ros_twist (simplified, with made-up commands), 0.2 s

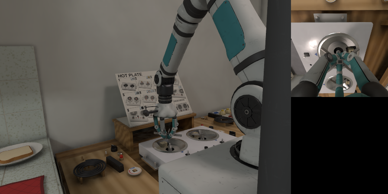R 526 -60 121, 1 0 -100, 60 -80 0, 17, tips 0 -6 146, 9 0 147, 11 14 145, -15 21 146, -14 -4 146. Base. Camera -157 409 446, 86 -47 -18, -49 -87 -5

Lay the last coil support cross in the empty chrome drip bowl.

twist: {linear: {x: -0.019, y: -0.039, z: -0.050}, angular: {x: 0.00, y: 0.00, z: 0.00}}
gripper: {position: 0.002}
thumb: {thumb_x: 0.000, thumb_y: 0.000, thumb_z: 0.000}
index: {index_x: 0.000, index_y: 0.000, index_z: 0.000}
middle: {middle_x: 0.000, middle_y: 0.000, middle_z: 0.000}
ring: {ring_x: 0.000, ring_y: 0.000, ring_z: 0.000}
little: {little_x: 0.000, little_y: 0.000, little_z: 0.000}
cmd_vel: {linear: {x: 0.000, y: 0.000}, angular: {z: 0.00}}
